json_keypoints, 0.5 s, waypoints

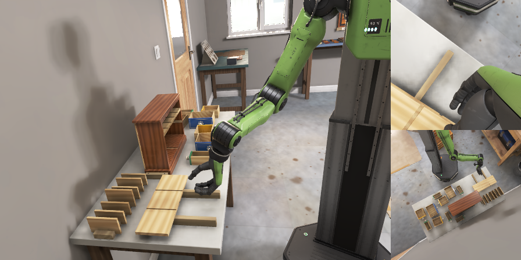R 493 -442 120, 38 -79 -48, -19 44 -88, 24, tips 15 27 124, 21 66 125, 4 66 125, -13 67 121. Base. Camera 1065 35 663, -71 -56 -42, -57 81 -11
{"arm": {"points": [446.4, -347.6, 177.9, 496.8, -452.1, 139.9, 488.2, -432.6, 101.0], "thumb": [15.0, 26.8, 124.5], "index": [21.1, 66.0, 125.2], "middle": [3.8, 66.3, 125.5], "ring": [-12.5, 67.0, 121.1]}, "base": [0.0, 0.0, 0.000]}

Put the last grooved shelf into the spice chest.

{"arm": {"points": [446.4, -347.6, 129.0, 496.7, -452.2, 91.3, 488.1, -432.8, 52.2], "thumb": [15.2, 27.7, 124.4], "index": [21.1, 66.1, 125.2], "middle": [3.9, 65.8, 125.6], "ring": [-12.5, 67.1, 121.1]}, "base": [0.1, 0.0, 0.000]}
